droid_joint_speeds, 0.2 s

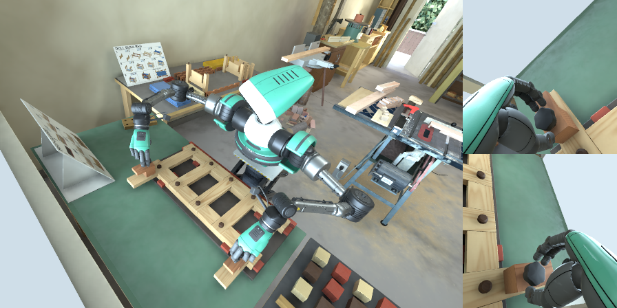R joints 118 72 -94 100 110 -65 -25, 544 -272 135, 1 -1 -100, 62 78 -1, 41, tips 15 19 124, 24 74 125, 7 75 125, -10 41 64, -22 40 57. L joints 103 75 -76 112 76 -70 30, 552 291 134, 1 1 -100, -99 16 0, 41, tips 15 -19 125, 24 -75 125, 6 -75 126, -10 -41 64, -22 -40 58. Torso joints 162. Base. Camera 914 402 849, -64 -42 -65, -65 74 16

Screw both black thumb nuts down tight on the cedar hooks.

[-0.27, -0.56, 0.21, -0.96, 0.87, -0.96, -2.15, 0.58, 0.000, 0.000, 0.000, -0.005, 0.001, 0.000, 0.000, 0.000, 0.000, 0.000, 0.000, 0.000, 0.000, 0.002, 0.005, 0.23, -0.41, -0.28, 0.15, -0.88, -1.04, 2.21, 0.57, 0.000, 0.000, 0.000, 0.000, 0.000, 0.000, 0.000, 0.000, 0.000, 0.000, 0.000, 0.000, 0.000, 0.000, 0.000, 0.006, 0.000, 0.000, 0.00]
